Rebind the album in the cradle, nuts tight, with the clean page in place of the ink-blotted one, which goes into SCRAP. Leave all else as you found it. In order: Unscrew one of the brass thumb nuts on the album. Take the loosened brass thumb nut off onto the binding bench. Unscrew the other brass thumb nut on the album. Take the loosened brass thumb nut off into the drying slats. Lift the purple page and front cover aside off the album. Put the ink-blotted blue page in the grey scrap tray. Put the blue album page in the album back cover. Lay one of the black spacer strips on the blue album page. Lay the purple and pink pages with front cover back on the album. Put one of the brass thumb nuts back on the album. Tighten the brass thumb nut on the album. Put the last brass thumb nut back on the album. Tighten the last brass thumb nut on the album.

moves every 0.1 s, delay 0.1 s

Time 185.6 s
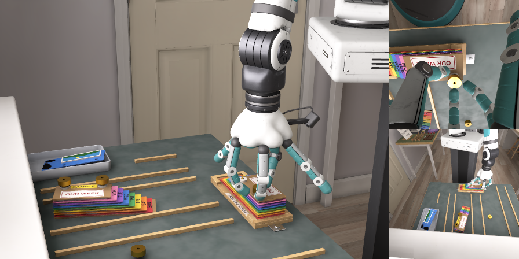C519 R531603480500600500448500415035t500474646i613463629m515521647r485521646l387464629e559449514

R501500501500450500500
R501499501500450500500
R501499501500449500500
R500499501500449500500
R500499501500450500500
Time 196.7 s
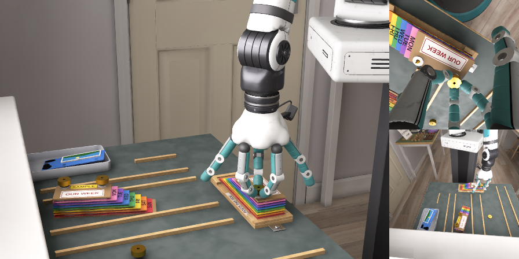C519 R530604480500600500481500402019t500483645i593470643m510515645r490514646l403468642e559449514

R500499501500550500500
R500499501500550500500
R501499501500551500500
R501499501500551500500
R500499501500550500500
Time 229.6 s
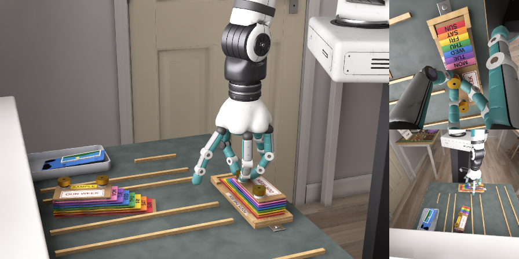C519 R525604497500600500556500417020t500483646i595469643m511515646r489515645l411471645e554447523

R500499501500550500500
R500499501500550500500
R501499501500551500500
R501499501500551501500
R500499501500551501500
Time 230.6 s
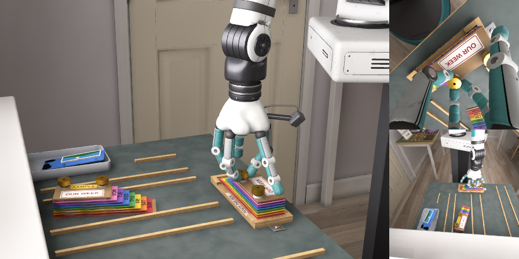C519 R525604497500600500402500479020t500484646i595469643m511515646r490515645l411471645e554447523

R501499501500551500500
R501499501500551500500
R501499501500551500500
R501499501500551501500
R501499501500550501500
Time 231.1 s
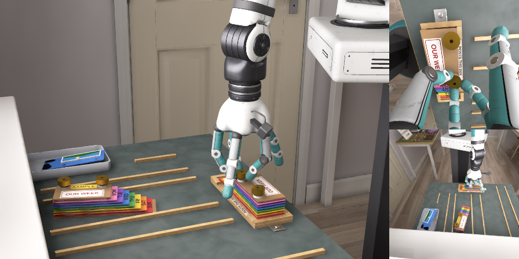C519 R525604497500600500428500569020t500484646i595469643m511515646r490515645l411471645e554447523

R501499501500550500500
R501499501500551500500
R501499501500551500500t500509496m493493496r504495497
R501499501500551500500
R501499501500547500500t500507497i504499498m495495497r503496498
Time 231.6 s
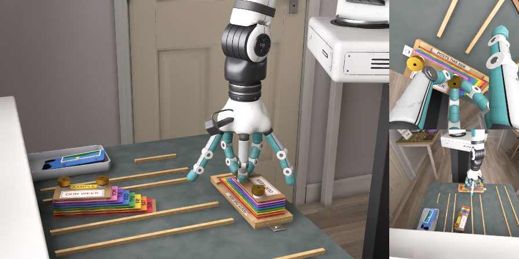C519 R525604497500600500516500599020t500483646i595469643m511515646r490515645l411471645e554447523

R501499501500530500500t500502499i501500499m499498499r501499500
R501499501500512500500t500500499i499500500m501500500r500501500
Rt500500499i498500501
Rt500500499i497501502m500501499r499501499
Rt500499500i498501502m500501500r499501500
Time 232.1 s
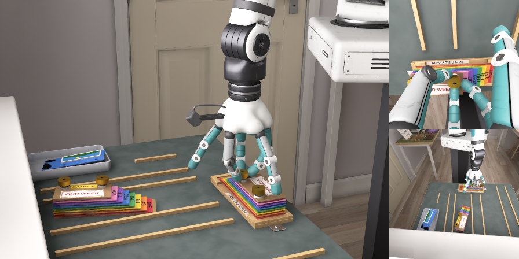C519 R525604497500600500560500580022t500482647i595469643m513516647r489516646l411471645e554447523

R501500501500496500500t500496500i502500499m502503500r497503500l496499498
R501499501500478500500t500492500i509497494m503505500r496505501l489496494
R500499501500459500500i510497493l485495491
R500499501499451500500t500497500i513495490r498502501l485495490
R501499501499450500500i508497493l488496491
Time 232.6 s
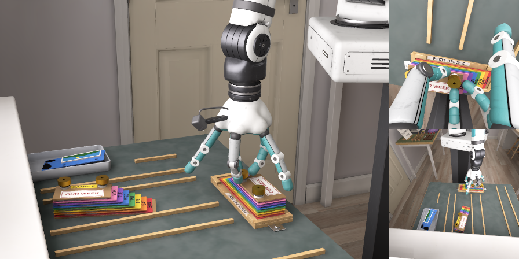C519 R525604497500600501530499595034t500474647i600468640m515520646r486520646l401468640e554447523

R501499501500450501500l491497493
R501499500500449500500i504499497
R501499500500449500500
R500499501500450500500l499500499
R500499501500450500500i504499496
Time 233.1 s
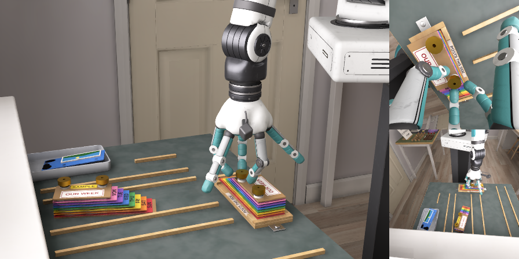C519 R525604497500600500438500579036t500474647i606466635m516521646r485521646l388464630e554447523

R501499501500449500500i504499496
R501499501500449500500l498499498
R501499501500449500500i505498495
R500500501500450500500l498499498
R500500501500450500500
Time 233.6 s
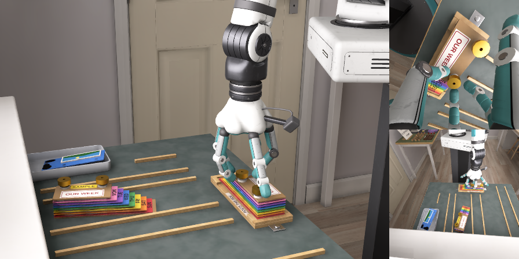C519 R525604497500600500400500493036t500474647i607465634m516521646r485521646l388464630e554447523

R501499501500449499500
R501499501500449499500
R500499500499450500500
R501499501500450500500
R501499501500449500500
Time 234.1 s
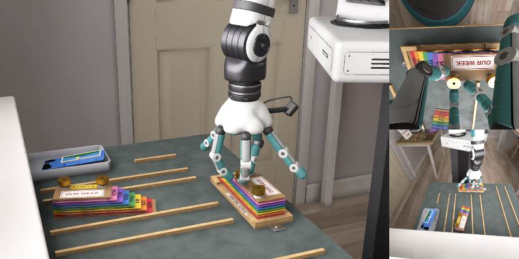C519 R525604497500600500449500414036t500474647i608465633m516521646r485521646l387463629e554447523

R501499500500449500500
R501499501500449500500
R501499501500449500500
R500499501499450500500
R500499501499450500500
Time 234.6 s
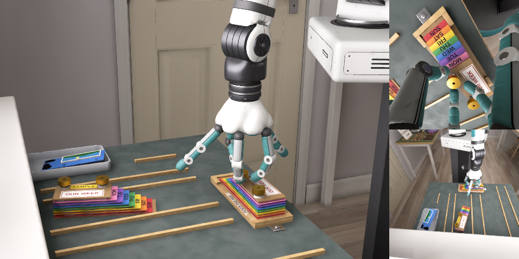C519 R525604497500600500543500410036t500474647i608465633m516521646r485521646l387463629e554447523

R501499501500449500500
R501499501500449501500
R501499501500450500500
R501499501500450500500t500503500m498498500r502498500
R501499501499449500500t500505500m497497500r503496500
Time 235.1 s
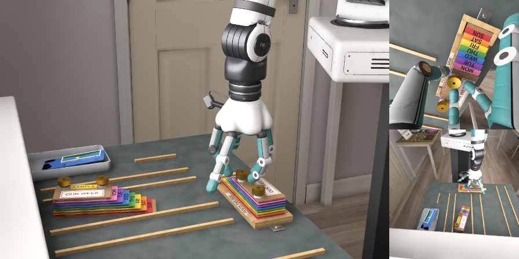C519 R525604497500600500599500485036t500474647i608465633m516521646r485521646l387463629e554447523

R501499501500454500500t500505500m497496500
R500499501500473500500t500505500m497496500r503496500
Rt500504500m497496500r502496500
Rt500503499m499498499r501498499
Rt500509495i502499498m495493496r505493496l503501502
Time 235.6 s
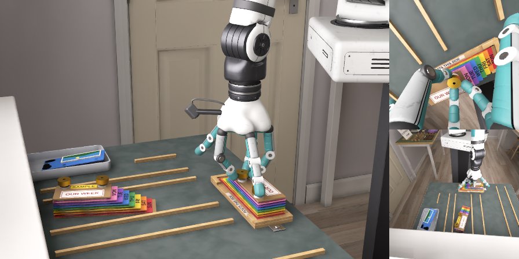C519 R525603497500600500589500546023t500481647i608465633m512516647r489516647l387463629e554447523

R501499501500505500500t500508496i498501502m497495497r504494497l507502506
R501499501500524500500t500505497i496501504m498497498r503496497
R501499501500542500500t500508496i495502504m496495497r504494496l506502505
R501499501500549501500t500509495i495501503m495495496r504493496l506502505
R501499501500550501500t500511494i495502503m494493495r505492495l506502505
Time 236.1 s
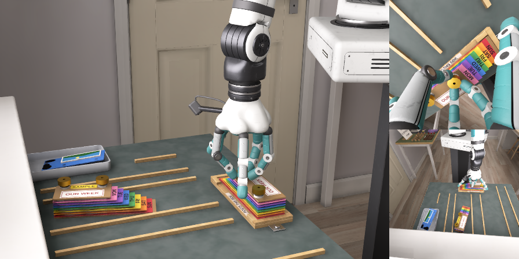C519 R525604497501600500599499513020t500483646i604466637m511514645r490515646l394465635e554447523

R501499501500551500500t500513493i495502504m493492495r507490494l506502504
R501499501500551500500t500514492i493502504m492491494l505502503
R501499500500550500500i495501503
R501499500500550500500i499500501l505502503
R501499501500551500500t500513493i498501501r507490494l506502503
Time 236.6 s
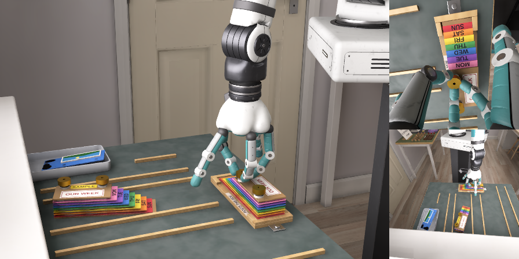C519 R525604497500600500567500426018t500484645i595469643m511514645r490514646l402468641e554447523

R501498501500551500500i499500500
R501498501500550500500i501500499m492492495l504501502
R500499501500550500500i499500500l504501502
R500499501500551500500t500512493i497501501r506490494
R501499500500551500500t500511494m493492495r506491495
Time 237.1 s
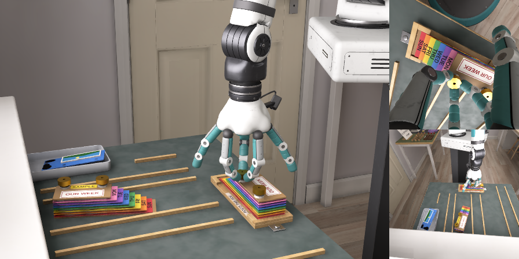C519 R525604497500600500477500403019t500484646i595469643m511514646r490515646l409470644e554447523

R501499500500550501500i497501502m493493495
R500499501500550501500t500510494i497501501
R500499501500551500500r505492495
R501499501500551500500m493494495
R501499501500550500500
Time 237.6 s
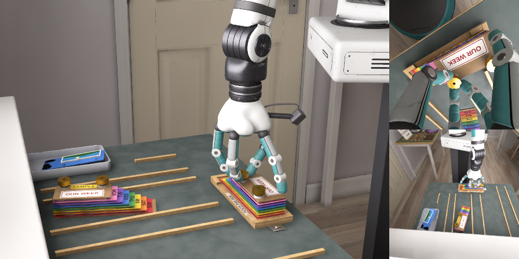C519 R525604497500600500407500465019t500483646i589471645m511514646r490514646l411471645e554447523

R501499501499550500500r506492495
R500499501499551500500
R501499501500551500500t500512494m493492495r507491494
R501499501500550500500
R501499501500550500500
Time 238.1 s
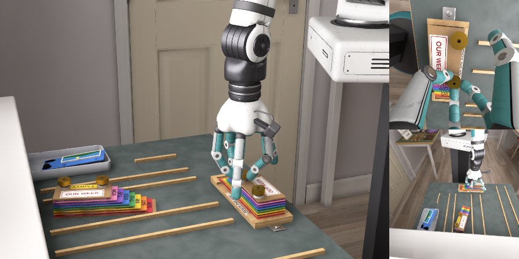C519 R525604497500600500418500557019t500483646i589471645m510514645r490514646l411471645e554447523

R501499501500551500500t500511494m492493495r506491495
R501499501500551500500
R501499501500550500500t500510494m493494495r505492495
R501499501500550500500
R501499501500550500500t500509495m493494496
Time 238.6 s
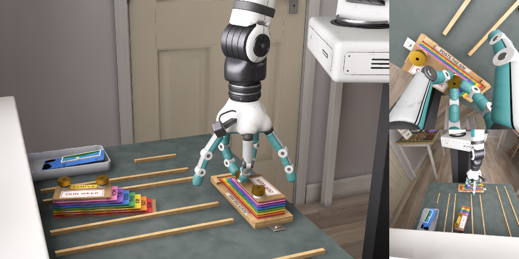C519 R525604497500600500501500600019t500483646i589471645m510514645r490514646l411471645e554447523

R501499501500544500500t500506497m496496497r503495497
R501499501500526500500t500502499m499499499r501499499
R501499501500510500500t500499500m500501500r500501500
Rm500501500r500501500
Rm500501500r499501500
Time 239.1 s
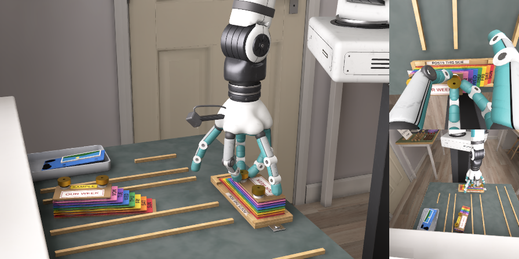C519 R525604497500600500560500580021t500482646i589471645m511515645r489515646l411471645e554447523

Rt500500499m500501500
R501499501500493500500t500496500i502500499m502503500r498503500l498499499
R501499501500474500500t500493500i510497495m503505500r497504500l489497494
R500499501500457501500t500493501i513496492m503504501r497504501l487496492
R500499500500450501500t500497501i516495490m502503501l485495490
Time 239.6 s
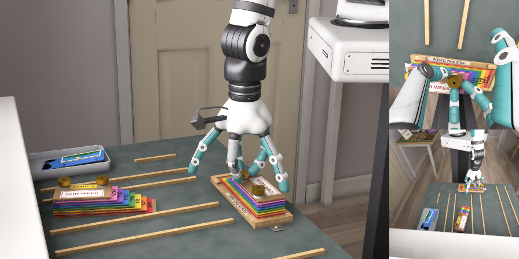C519 R525604497500600500536500593031t500476646i594469642m514519646r487519646l405469642e554447523

R501499500500449500500t500499500i514495490r498502500l488496491
R501499501500449500500i510497492r499501500l491497493
R500499501500450500500i506498495l493498495
R500499501500450500500
R501499501500449500500
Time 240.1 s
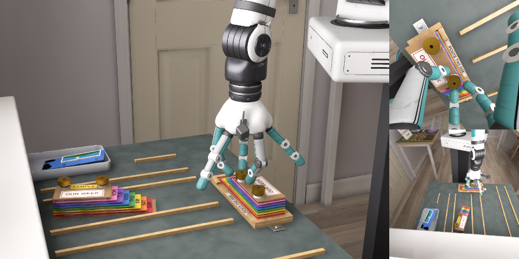C519 R525604497500600500443500582035t500474646i612464630m515521646r485521646l388464630e554447523

R501499501500449500500l499500499
R501499501500450500500l498499498
R501500501500450500500
R501499501500449499500
R500499501500449499500
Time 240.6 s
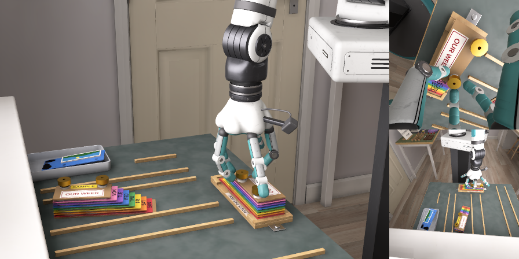C519 R525604497500600500400500499035t500474646i613464629m515521646r485521646l387463629e554447523

R500499501500450500500
R501499501500450500500
R501499500500449500500
R500499500499449500500
R501499501499450500500
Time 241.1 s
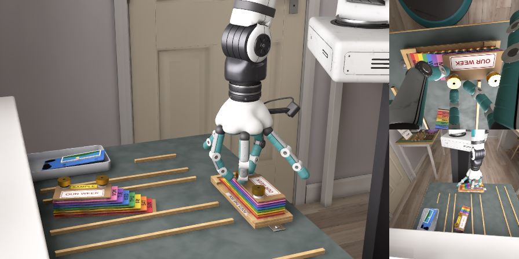C519 R525604497500600500445500417035t500474646i613464629m515521646r485521646l387463629e554447523

R501499501500450500500
R501499501500449500500
R501500501500449500500
R500499501500449501500
R500499501500449501500
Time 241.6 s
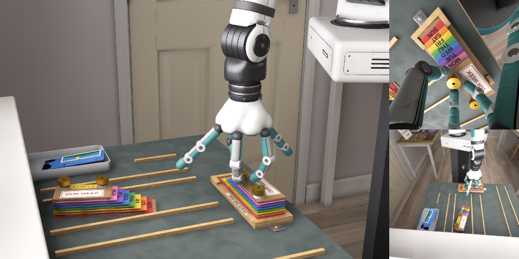C519 R525604497500600500538500408035t500474646i613464629m515521646r485521646l387463629e554447523

R501499501500450500500
R501499501500450500500
R501499501500450500500
R501499501500449500500
R501499500500449500500t500503500m498497500r502497500
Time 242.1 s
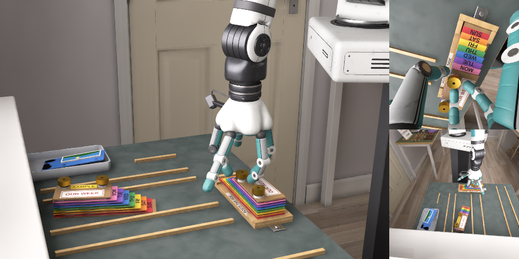C519 R525604497500600500598500479035t500474646i613464629m515521646r485521646l387463629e554447523

R501499501500450500500t500507500m497496500r504494500
R500499501500458500500t500507500r503496500
R500499501499477500500m497496500r503496500
Rt500504500m497496500r503496500
R501499501500500500500t500501499m499499499r501499499
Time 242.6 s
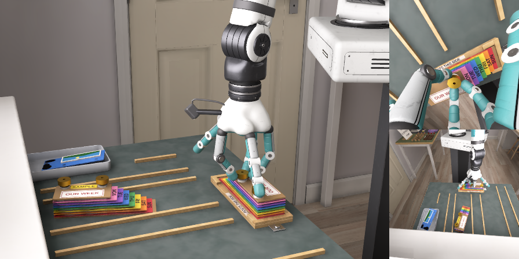C519 R525604497500600500588500547023t500481647i613464629m512516647r489516647l387463629e554447523

Rt500507496i497501502m497496497r504495496l502501502
Rt500513492i494502505m494492494r506491493l505502505
R501499501500508500500t500515491i494502505m493490493r508489493l507502506
R501499501500527500500i494502505l507502506
R501499501500543500500i494502505r506489493l506502505
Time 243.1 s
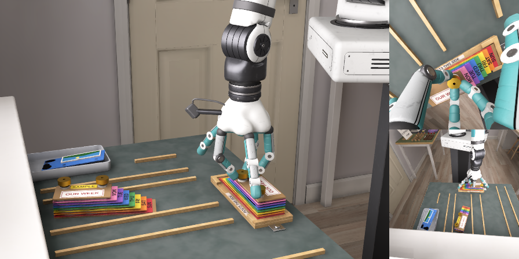C519 R525604497500600500593500537019t500483645i607465634m511514645r491515646l392465634e554447523

R501499501500548500500t500513493i494502504l506502505
R501499501500549500500i494502504r505488494
R501499501500549500500i494502504m493492495l504501502
R501499501500549500500i493502504l502501501
R501499501500549500500t500514492i493502504l502501501
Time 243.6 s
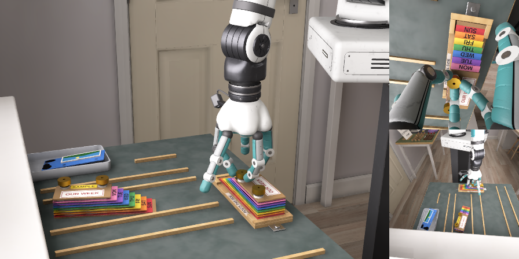C519 R525604497500600500585500448019t500483645i598468640m510514645r490515646l400468640e554447523

R501499501500549500500i493502504l505502503
R501499501500549500500
R501499500500546500500i496501502r505488493l505501503
R501499501500540500500l504501502
R501499501500536500500
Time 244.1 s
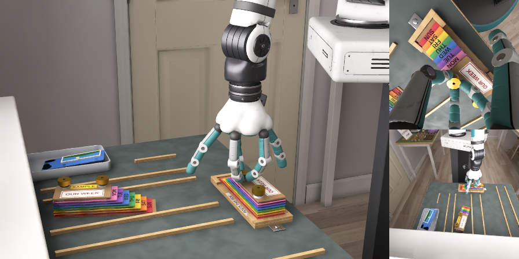C519 R525604497500600500512500401019t500483645i590471645m511513645r490515646l406469643e554447523

R501499501500534500500
R501499501500528500500t500513493m491495495r504486493l502501501
R501499501500515500500
Rm489496495l502501501
R501499501500501500500
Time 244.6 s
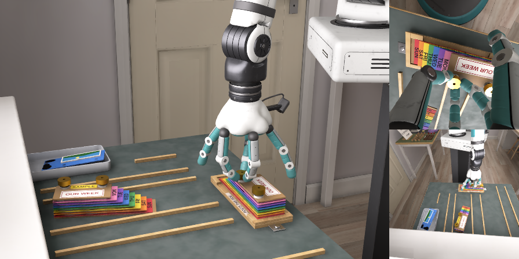C519 R525604497500600500466500406018t500484645i589471645m513512645r491515646l409471645e554447523

hold
Rm488496495r503486493l501500500
R500499500500505500500
R500499500500516500500
R501499501500520500500m487497495
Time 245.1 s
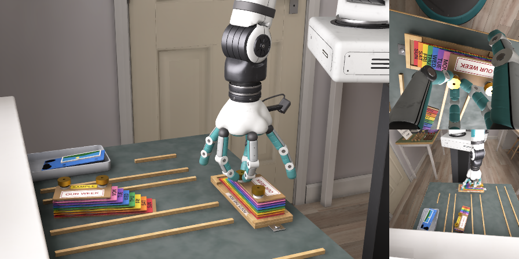C519 R525604497500600500460500408018t500484645i589471645m512512645r490515646l411471645e554447523

R501499501500513500500
Rt500508496m494497497r502491496
Rt500501499m499500499r500498499
Rt500499500m500501500r499500500
hold
Rt500499500m500501500r499500500
Rm500501500r499500500
Rt500496500m502504500r497503500
Rt500493500i511497494m502506500r496504500l489497494
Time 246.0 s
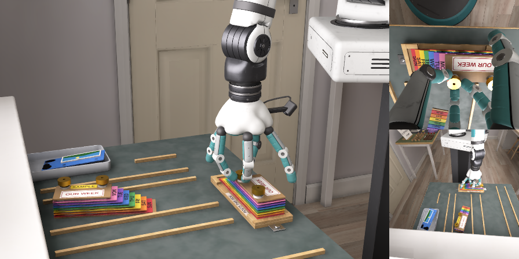C519 R525604497500600500446500416023t500481646i589471645m514513645r489517646l411471645e554447523

Ri515495491m501506501l487496492
Rt500497501i515495490l487496492
Rt500499501i512496491l489496492
Ri509497493m500501500l491497494
Ri507498495m500501500r499500500l493498494
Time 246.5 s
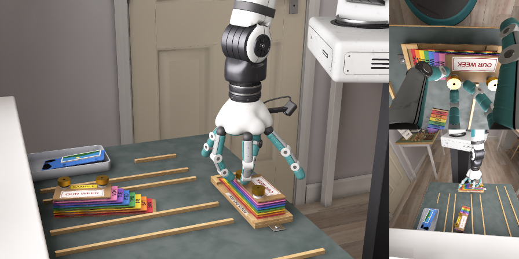C519 R525604497500600500446500416035t500474646i605466635m515520646r486521646l396466636e554447523

Rl495498496
Ri502500498
R500497501l496499496
R500492501i502499498l498499498
R501484501500499500500t500497500i502499498m502503500r498503500
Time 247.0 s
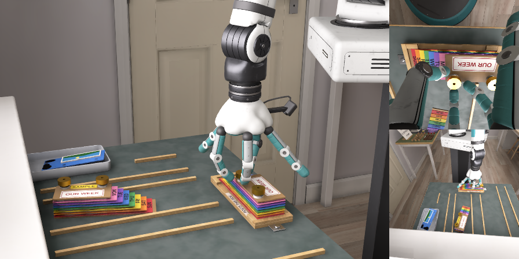C519 R525604497500600500446500416035t500474647i610464632m515521646r485521646l388464630e554447523

R502475501500498500500t500493500i503499497m504506500r496505500l498499498
R504468502500498500500t500491500m506508500r495508500l499500499
R509464504500498500500t500490500m506509500r494509500
R517464507500497500500t500489500m507509500r493509500
R527471510500497500500t500489500m507509500r493509500
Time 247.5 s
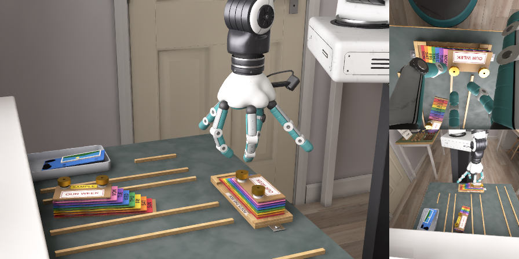C519 R526589497500600500449500414054t500465647i611464631m521528646r480528646l388463629e564438531

R530480511500498500500t500489500m507509500r493509500
R523487509500498500500t500489500m507510500r493510500
R514492506t500489500m507510500r493510500
R506497503t500492500m505508500r495508500
Rt500495500r497505500
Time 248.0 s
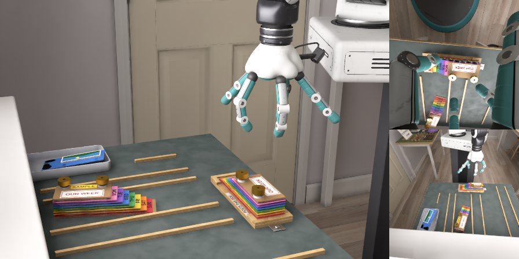C519 R539579502499600500452499412089t500447647i611464631m531542646r469542646l387463629e578431542

hold
R500499501
R498500503
R493502506
R485504511
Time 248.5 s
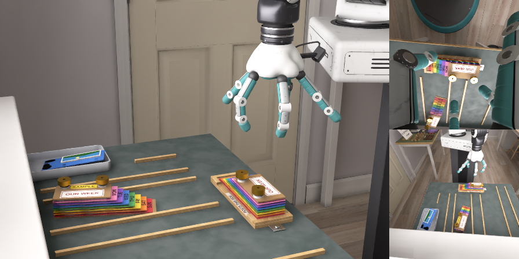C519 R539579502500600500452500412099t500442647i611464631m534547646r466547646l387463629e578431542

R476508518
R468511524
R462513528500500500500
R459513530
R459513530
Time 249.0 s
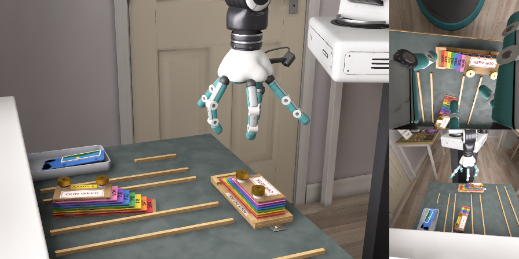C519 R524584513501600500452500412100t500442647i611464631m534547646r466547646l387463629e567434541

R459514530
R459514531
R459514531
R459514530
R459513530
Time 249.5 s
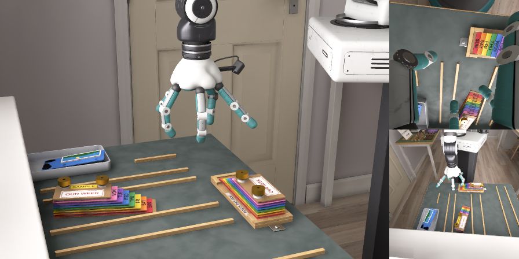C519 R501592529501600499452500412100t500442647i611464631m534547646r466547646l387463629e549442545

R459513530
R459513530
R460514530
R461513529
R465511526
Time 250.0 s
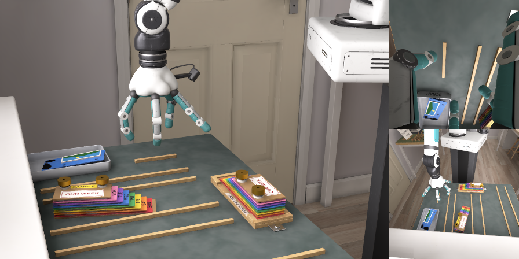C519 R478601546501600500452500412100t500442647i611464631m534547646r466547646l387463629e533453552

R472509522
R481506515
R489503508
R496501504
hold
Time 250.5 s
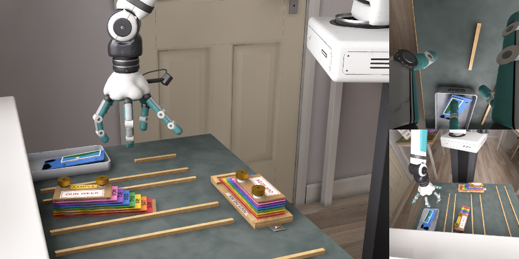C519 R464605556500600500452500412100t500442647i611464631m534547646r466547646l387463629e526462557

hold
R500505499
R500511497
R500511497
R499507499
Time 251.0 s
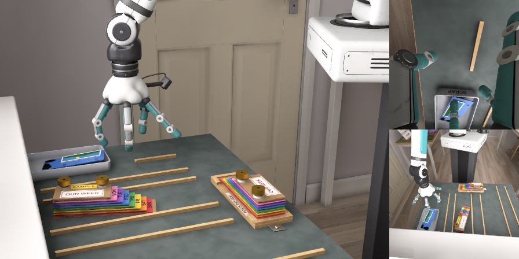C519 R463608555500600500452500412100t500442647i611464631m534547646r466547646l387463629e524464557

R498504500
R496502499
R495503498
R495503498r498501501
R495504498r497503501
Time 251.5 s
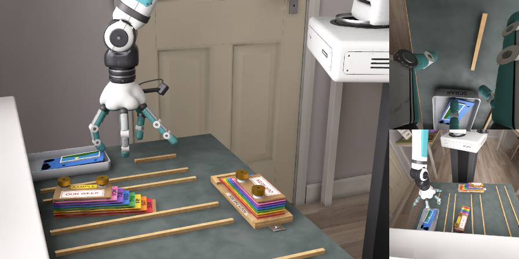C519 R461611554499600500452500412097t500442647i611464631m534547646r468544646l387463629e522466557

R494505498r495505502
R496505499r494507502
Rr492509502
Rr496505501
Rr501500500
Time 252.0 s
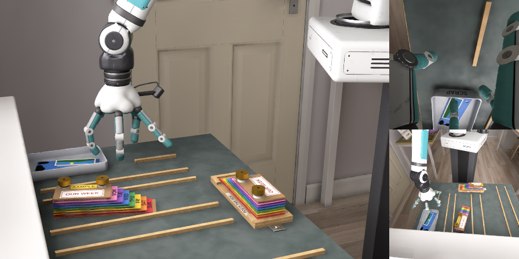C519 R458613553499600500452499412101t500442647i611464631m534547646r465548647l387463629e521469556

R502498501r502498499
hold
hold
hold
hold
R502492501
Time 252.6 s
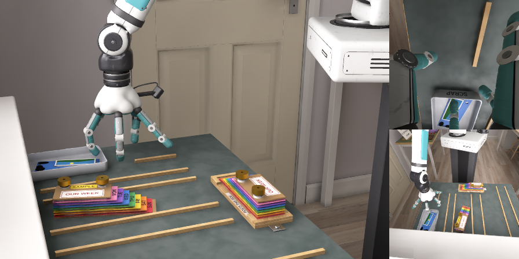C519 R459613553500600500452500412100t500442647i611464631m534547646r466547646l387463629e521469556

R502484501
R502476501
R503470501
R509466504
R518466508
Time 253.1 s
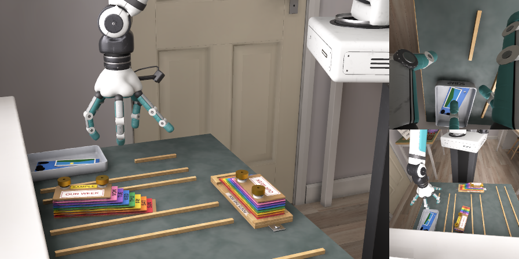C519 R460601553500600500452500412100t500442647i611464631m534547646r466547646l387463629e525462556

R525470510
R528476511
R523483509
R515490506
R507495503
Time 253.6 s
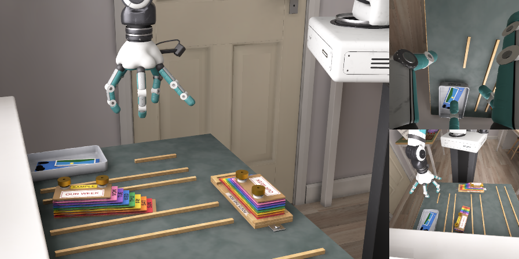C519 R472588558500600500452500412100t500442647i611464631m534547646r466547646l387463629e538448559

hold
hold
hold
hold
hold
